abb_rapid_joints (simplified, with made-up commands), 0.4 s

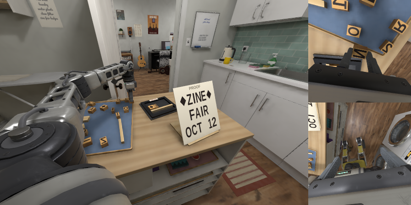R joints 164 32 -117 89 -31 110 -128, 300 -163 430, 0 0 -100, 0 -100 0, 110. L joints 84 75 -78 62 -94 95 141, 417 595 81, 0 0 -100, 42 91 0, 39. Torso joints 339. Base. Head 45 32. Camera 103 63 415, 60 60 -52, 71 -71 0
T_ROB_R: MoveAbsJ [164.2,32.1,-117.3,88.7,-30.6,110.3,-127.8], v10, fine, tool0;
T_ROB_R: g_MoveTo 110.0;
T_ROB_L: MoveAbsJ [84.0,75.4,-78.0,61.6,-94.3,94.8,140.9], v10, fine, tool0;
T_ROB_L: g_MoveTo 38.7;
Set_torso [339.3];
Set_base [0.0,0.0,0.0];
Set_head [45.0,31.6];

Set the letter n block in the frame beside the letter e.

T_ROB_R: MoveAbsJ [164.2,32.0,-117.3,88.5,-30.5,110.4,-127.9], v10, fine, tool0;
T_ROB_L: MoveAbsJ [85.1,58.3,-78.2,56.0,-96.1,94.9,157.9], v400, fine, tool0;
T_ROB_L: g_MoveTo 32.7;
Set_torso [338.5];
